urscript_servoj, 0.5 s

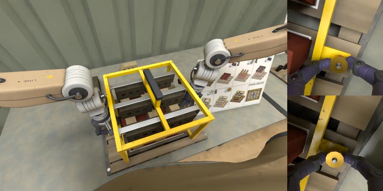R joints 98 49 -125 110 -57 -2 -142, 340 -326 71, 0 8 -100, 33 -94 -8, 25, tips 0 -21 145, 0 20 146. L joints 86 1 -106 90 -70 -4 108, 337 48 70, -1 -7 -100, -34 94 -6, 21, tips 0 25 145, 0 -13 143. Torso joints 600. Base. Camera 88 -23 611, 57 -19 -80, -31 -95 0
servoj([1.7165, 0.8622, -2.1855, 1.9174, -0.9933, -0.0377, -2.4771]) # right
rq_move(205) # right
set_thumb([0.000, -0.021, 0.145]) # right
set_index([0.000, 0.020, 0.146]) # right
servoj([1.5007, 0.0251, -1.8505, 1.5733, -1.2177, -0.0698, 1.8925]) # left
rq_move(212) # left
set_thumb([0.000, 0.025, 0.145]) # left
set_index([0.000, -0.013, 0.143]) # left
set_torso([0.600])
set_base([0.000, 0.000, 0.0000])

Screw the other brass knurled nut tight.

servoj([1.6377, 0.8902, -2.0505, 1.9101, -1.0851, -0.0645, -1.2756]) # right
rq_move(239) # right
set_thumb([0.000, -0.005, 0.139]) # right
set_index([0.000, -0.005, 0.136]) # right
servoj([1.6190, -0.0252, -2.0127, 1.6062, -1.0591, 0.0221, 0.7451]) # left
rq_move(241) # left
set_thumb([0.000, -0.005, 0.132]) # left
set_index([0.000, 0.018, 0.125]) # left
set_torso([0.599])
set_base([0.000, 0.000, 0.0001])
